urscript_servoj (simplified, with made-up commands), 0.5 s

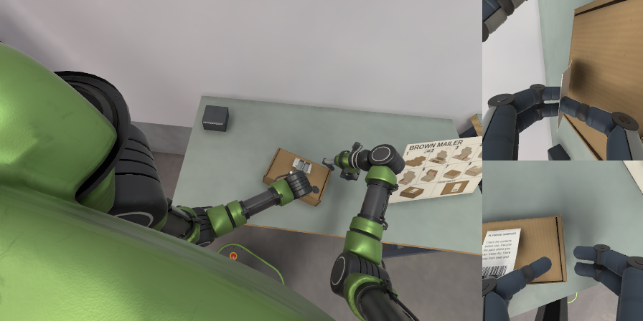R joints -7 17 83 40 -89 91, 597 -92 176, 16 2 -99, 9 -100 -1, 26, tips 0 -22 130, 12 21 131, -12 21 131. L joints -33 -1 93 -13 -76 40, 553 34 147, 86 9 -50, -50 -4 -87, 0, tips 0 4 126, 12 -7 130, -12 -7 130. Torso joints 783. Base. Camera 88 32 969, 39 25 -89, 53 -85 0
right: servoj([-0.1135, 0.2928, 1.4475, 0.6981, -1.5618, 1.5923])
right: rq_move(202)
right: set_thumb([0.000, -0.022, 0.130])
right: set_index([0.012, 0.021, 0.131])
right: set_middle([-0.012, 0.021, 0.131])
left: servoj([-0.5735, -0.0221, 1.6188, -0.2249, -1.3255, 0.6929])
left: rq_move(255)
left: set_thumb([0.000, 0.004, 0.126])
left: set_index([0.012, -0.007, 0.130])
left: set_middle([-0.012, -0.007, 0.130])
set_torso([0.783])
set_base([0.000, 0.000, 0.0000])

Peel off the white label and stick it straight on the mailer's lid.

right: servoj([-0.2263, 0.5177, 1.0406, 0.7322, -1.4708, 1.6654])
right: set_index([0.012, 0.022, 0.131])
right: set_middle([-0.012, 0.022, 0.131])
left: servoj([-0.5837, -0.0356, 1.5628, -0.1820, -1.3061, 0.6977])
left: set_thumb([0.000, -0.002, 0.126])
left: set_index([0.012, 0.010, 0.114])
left: set_middle([-0.012, 0.010, 0.116])
set_base([0.000, 0.000, 0.0001])
